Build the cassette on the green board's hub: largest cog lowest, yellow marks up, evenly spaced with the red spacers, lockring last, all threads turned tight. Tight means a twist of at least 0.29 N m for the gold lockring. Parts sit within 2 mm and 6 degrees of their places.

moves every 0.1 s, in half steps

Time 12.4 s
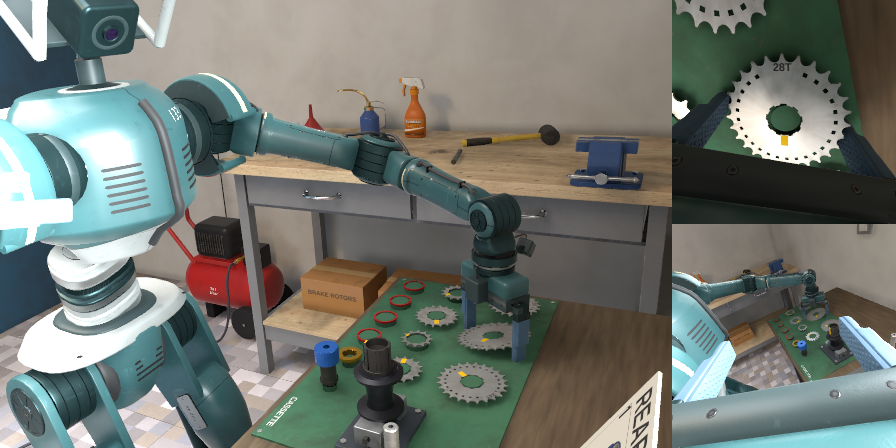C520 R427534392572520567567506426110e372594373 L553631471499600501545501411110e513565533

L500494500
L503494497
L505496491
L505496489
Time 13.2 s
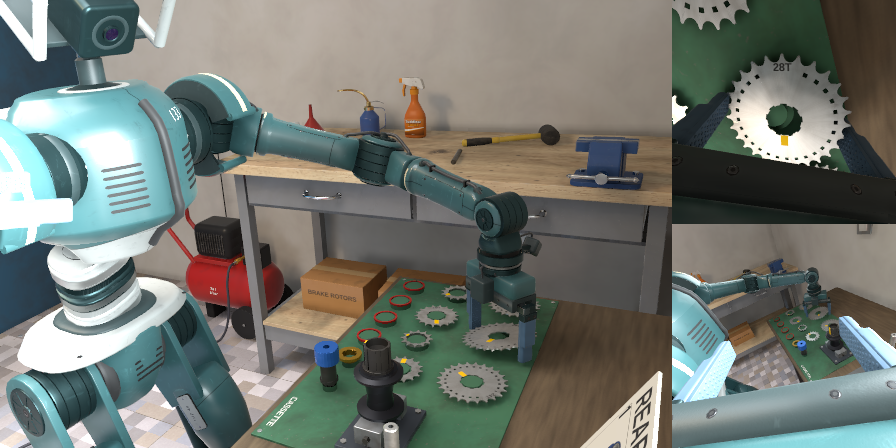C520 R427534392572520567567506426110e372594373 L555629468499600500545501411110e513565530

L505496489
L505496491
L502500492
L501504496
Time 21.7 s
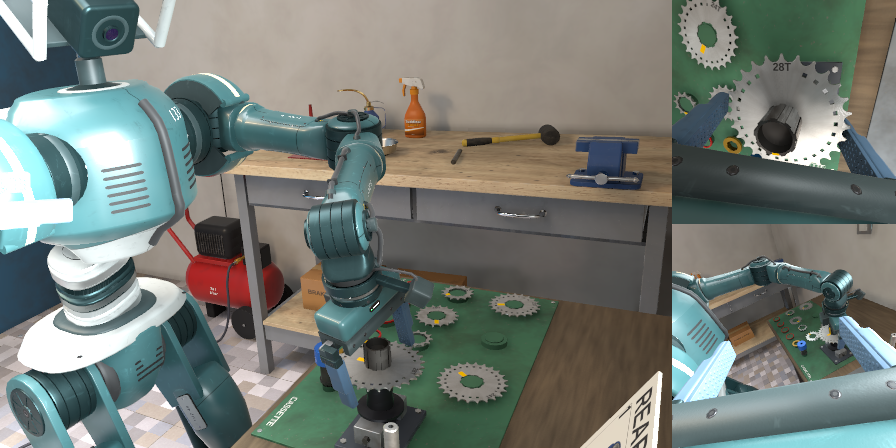C520 R427534392572520567567506426110e372594373 L505608421517597520434526429110e502546485

L494484494
L490470491e495476490
L489458488
L492458498
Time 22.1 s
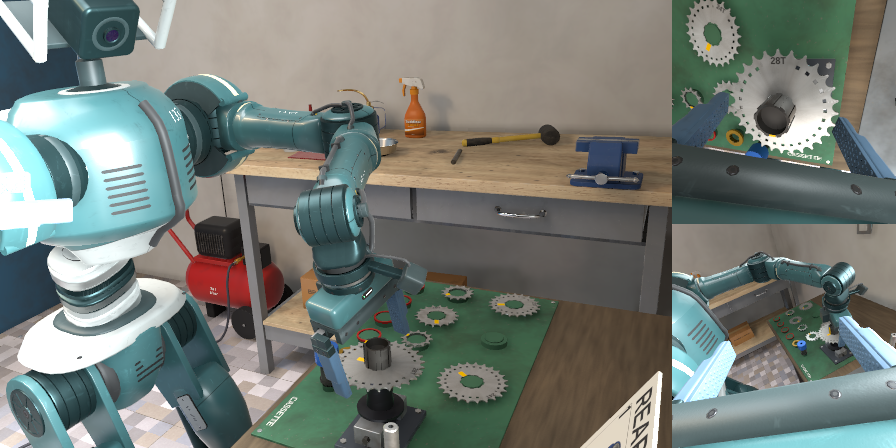C520 R427534392572520567567506426110e372594372 L503602419518596520434527429110e501542482

L497466511498502499460
L501466532491508495460
L502466549483512493460
L502478570478518491460
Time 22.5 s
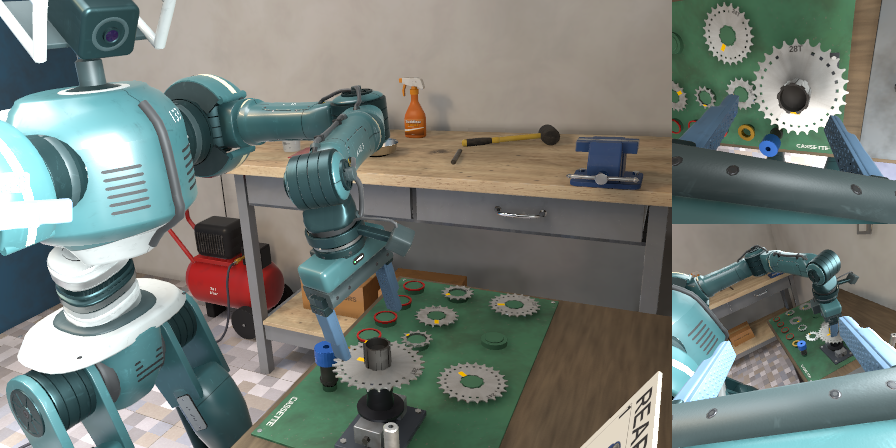C520 R427534392572520567567506426110e372594372 L503594425522597512431524431087e507538492

L501492586474522488500
L501512594470524489500
L500526596467524490500
L500540596467524490500
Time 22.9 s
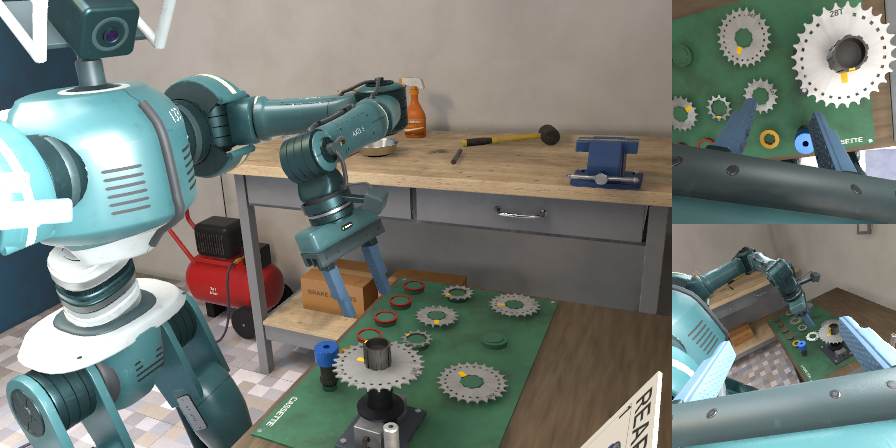C520 R427534392572520567567506426110e372594372 L503595445530594486422516440056e516540522

L499546592469526493500
L498552589468526495500
L499556585466526494500
L499558579468524496500
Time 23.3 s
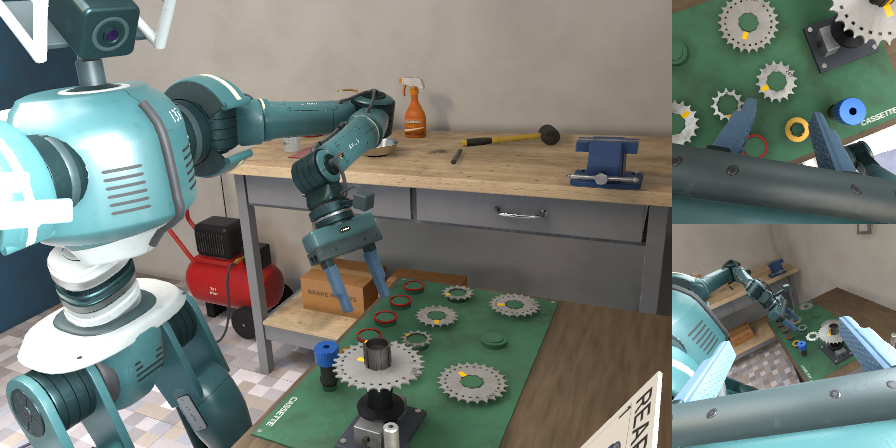C520 R427534392572520567567506426110e372594372 L503607464529585457412507453056e510549559

L499556571471522498500
L500550556478518497500
L499542544484512499500
L501532530489506501500
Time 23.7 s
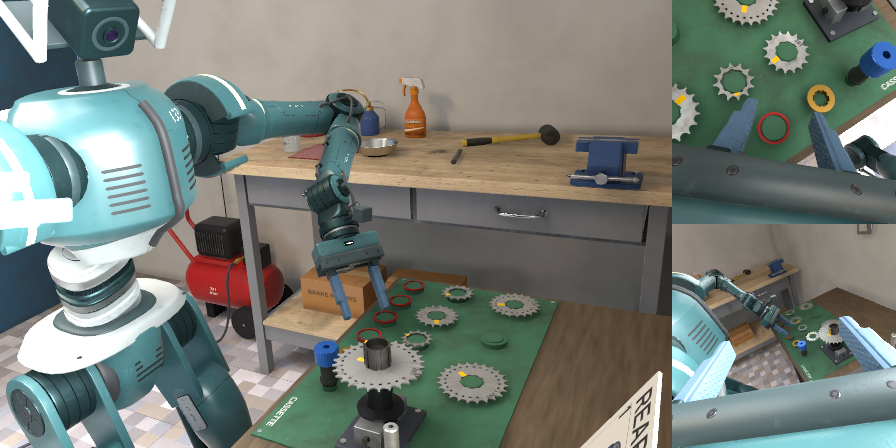C520 R427534392572520567567506426110e372594372 L502616476524576440407501464056e495552582

L501524517
L500514506500502500500
L499504502
hold
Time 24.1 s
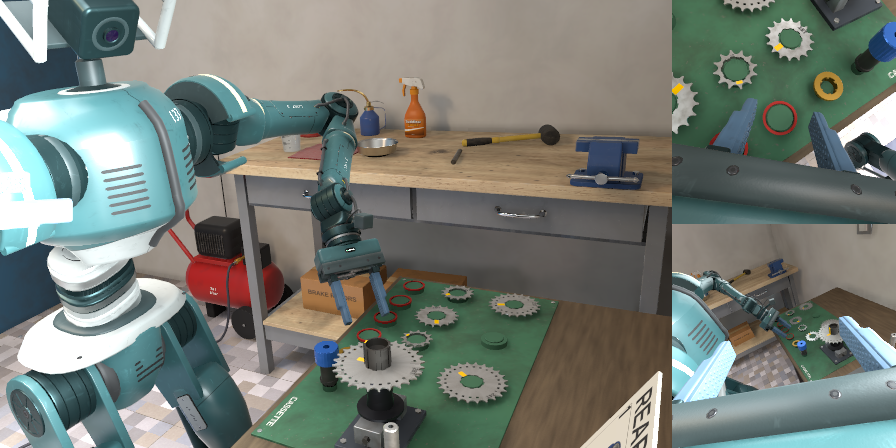C520 R427534392572520567567506426110e372594372 L502621480522574437406500467056e493552584

hold
L504512495
L505524489500498500500
L503528489
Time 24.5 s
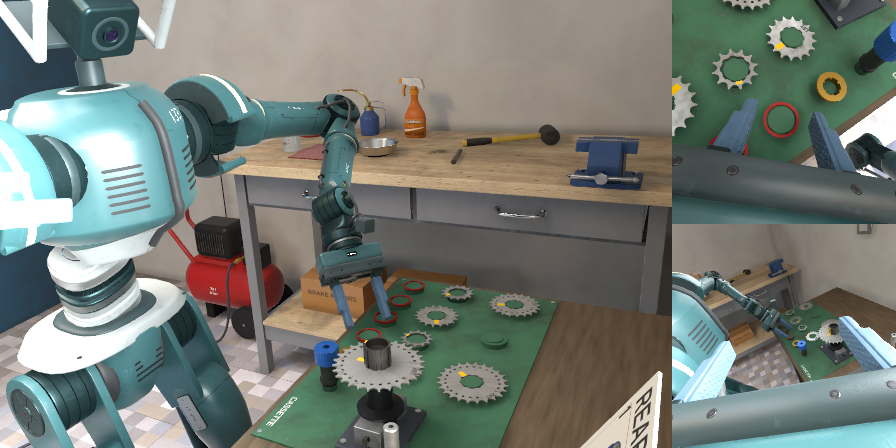C520 R427534392572520567567506426110e371594372 L503623479523574437406500466056e494553582

L500524494
L501516498
L501508498500500500477
hold
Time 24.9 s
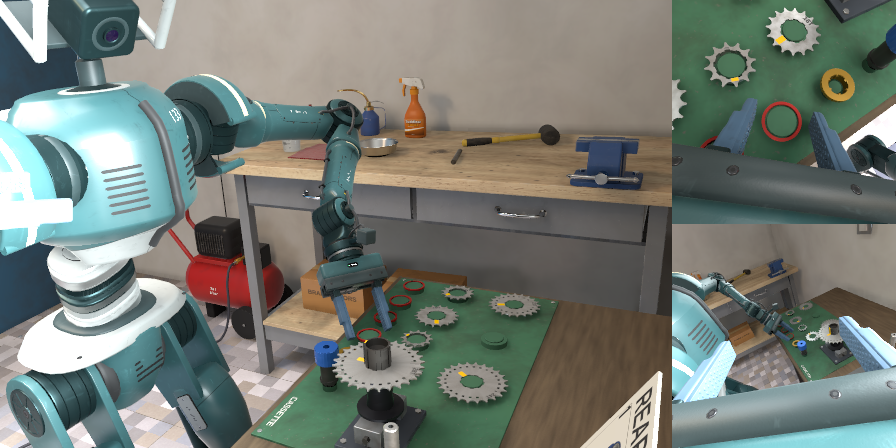C520 R427534392572520567567506426110e372594372 L503627478523574437406500466056e496555581

hold
hold
hold
hold
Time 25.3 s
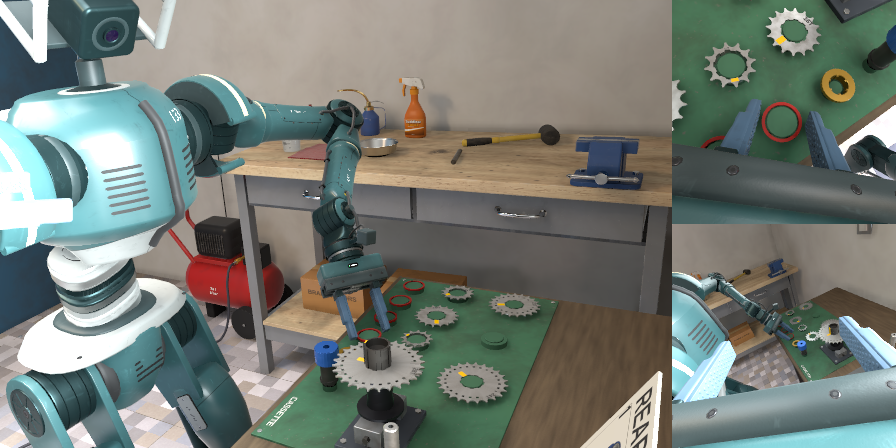C520 R427534392572520567567506426110e372594372 L503627478523574437406500466044e496555580

hold
hold
L500498500
L500490500500500500492
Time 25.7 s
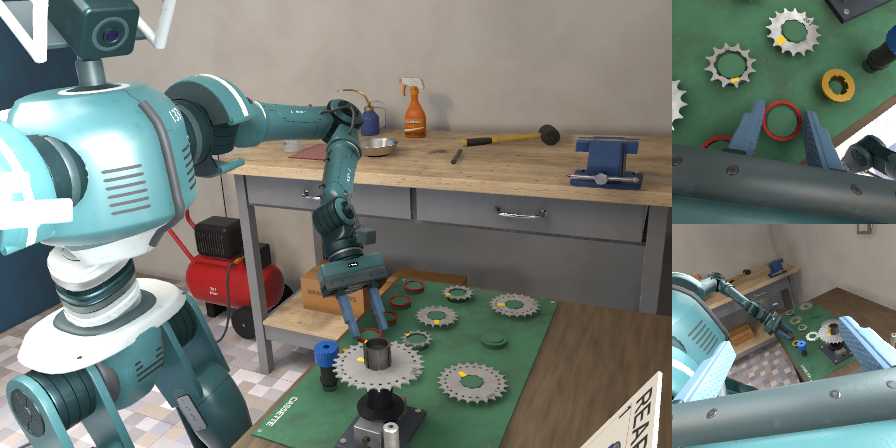C520 R427534392572520567567506426110e372594372 L503627478523574437406500466040e496555581

L501480498e502486501
L500466494e504480499
L500450485499498502500
L501436469499496504500
